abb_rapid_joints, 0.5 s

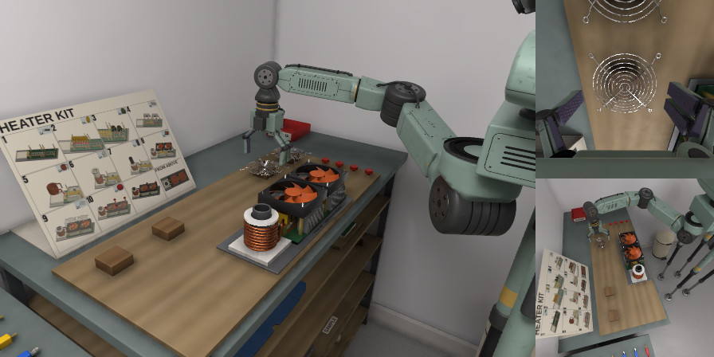R joints 56 105 -89 75 104 -94 -72, 798 -179 70, 0 0 -100, -100 -3 0, 120. Torso joints 618. Base. Camera 183 724 514, 50 -75 -42, -82 -57 4
MoveAbsJ [56.2,104.8,-89.1,75.3,104.2,-94.4,-72.0], vmax, fine, tool0;
g_MoveTo 120.0;
Set_torso [618.0];
Set_base [0.0,0.0,0.0];

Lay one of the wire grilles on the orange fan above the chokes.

MoveAbsJ [56.4,103.2,-89.7,76.5,102.9,-93.2,-71.4], vmax, fine, tool0;
Set_base [0.1,0.0,0.0];
